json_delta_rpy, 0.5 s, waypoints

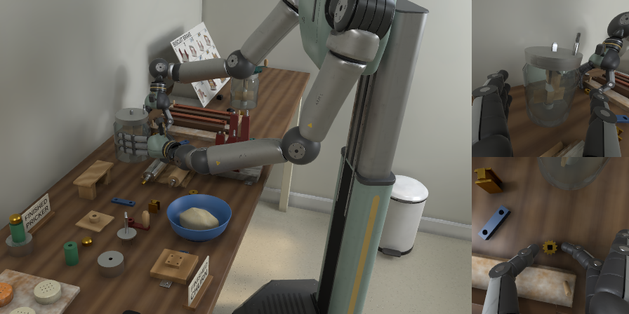R 567 -330 18, 5 46 -89, 99 -12 -1, 36, tips 0 -28 145, 23 101 130, 0 26 146, -23 100 131. L 598 -124 100, 61 -79 -9, -79 -61 1, 126, tips 0 76 145, 23 -74 146, 0 -74 147, -23 -74 146. Base. Camera 475 1311 792, -11 -88 -47, -99 10 6

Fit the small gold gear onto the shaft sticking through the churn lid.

{"right": {"position": {"x": -1.9, "y": 1.9, "z": -8.1}, "rotation": {"roll": 0.1, "pitch": -0.1, "yaw": -0.1}, "grip": 0.03, "thumb": {"thumb_x": 0.0, "thumb_y": 14.8, "thumb_z": 0.6}, "index": {"index_x": 0.0, "index_y": 1.2, "index_z": -0.7}, "middle": {"middle_x": 0.0, "middle_y": -12.6, "middle_z": 0.2}, "ring": {"ring_x": 0.0, "ring_y": 2.7, "ring_z": -2.6}}, "left": {"position": {"x": 0.6, "y": -0.5, "z": -0.2}, "rotation": {"roll": 0.1, "pitch": 0.1, "yaw": 0.0}, "thumb": {"thumb_x": 0.0, "thumb_y": -1.0, "thumb_z": 0.1}, "index": {"index_x": 0.0, "index_y": 0.9, "index_z": 0.1}, "middle": {"middle_x": 0.0, "middle_y": 0.5, "middle_z": 0.0}, "ring": {"ring_x": 0.0, "ring_y": 0.1, "ring_z": 0.1}}, "base": {"forward": 0.0, "left": 0.2, "turn_left": 0.0}}
